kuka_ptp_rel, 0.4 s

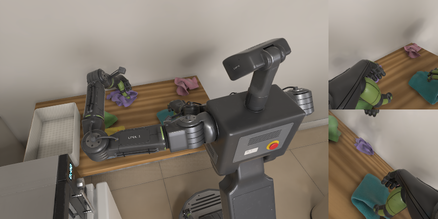R joints 51 -13 -84 104 -3 -111 79, 363 174 971, 28 3 -96, 95 11 28, 57, tips 15 10 124, 21 83 125, 4 83 125, -12 84 122, -27 86 109. L joints 66 83 -53 97 112 -66 5, 453 374 1112, -11 -41 -91, -97 25 1, 47, tips 15 -16 124, 21 -78 125, 4 -77 125, -13 -78 122, -28 -80 109. Torso joints 467. Base. Camera -444 442 1863, 68 -19 -71, -29 -95 -3

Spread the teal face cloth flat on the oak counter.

R: PTP_REL {A1 4.49, A2 2.77, A3 2.84, A4 4.39, A5 8.60, A6 -0.64, A7 0.34}
L: PTP_REL {A1 -0.06, A2 0.07, A3 -0.03, A4 0.09, A5 0.02, A6 0.11, A7 -0.01}
